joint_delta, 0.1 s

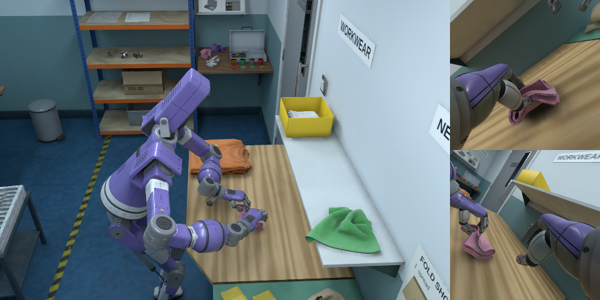R joints 71 89 -68 112 -6 24 77, 466 -260 953, 37 44 -82, 52 63 57, 33, tips 15 23 124, 21 71 125, 4 71 125, -13 72 122. L joints 71 15 -90 117 -19 -99 84, 434 -71 849, 43 -3 -90, -90 6 -43, 4, tips 16 -38 123, 21 -57 126, 8 -56 126, -13 -49 122. Torso joints 416. Base. Camera 265 -1465 2141, 4 83 -56, 100 -5 1

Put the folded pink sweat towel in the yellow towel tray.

R500500500500500500500501t500500500i500500500m501501501r500500500 L501499497501493497499497t504463479i498526487m497516492r501500500
